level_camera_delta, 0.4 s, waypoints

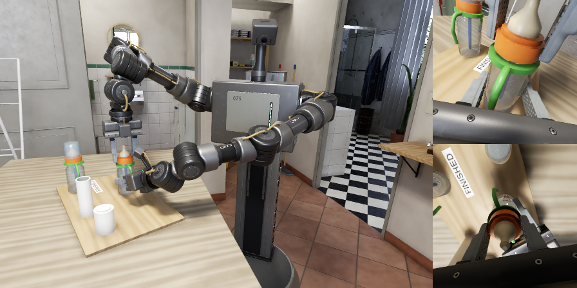R -288 294 801, 0 100 0, 86 0 50, 49. L -287 367 800, -76 29 58, 60 -1 80, 53. Base. Camera 428, 1 29 96, 100 -2 0

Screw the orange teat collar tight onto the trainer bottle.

R500500500499602500492 L500500500500500500492 B500500500
